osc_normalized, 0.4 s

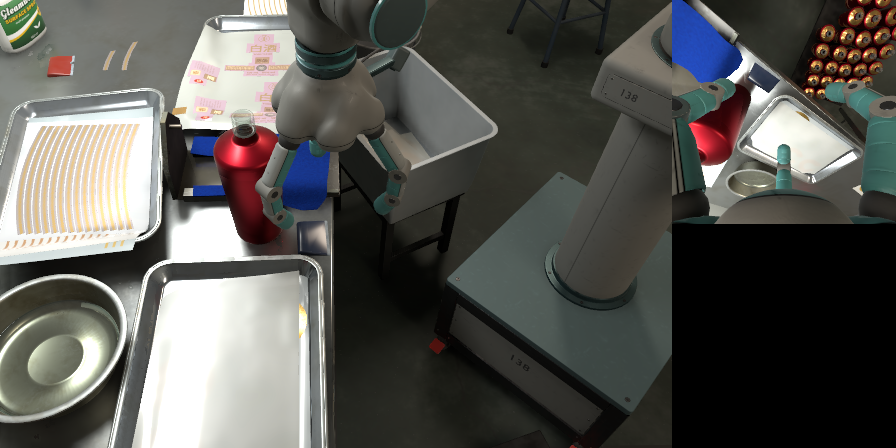R 640 -214 908, -1 0 -100, 57 82 -1, 121, tips 0 -76 179, 58 34 179, -58 34 179. Camera 989 143 1428, -46 -46 -76, -70 71 0

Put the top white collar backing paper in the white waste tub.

[0.276, 0.116, -0.198, 0.002, 0.005, -0.464, 0.05, 0.000, 0.073, 0.000, -0.076, -0.045, 0.000, 0.076, -0.045, 0.000]
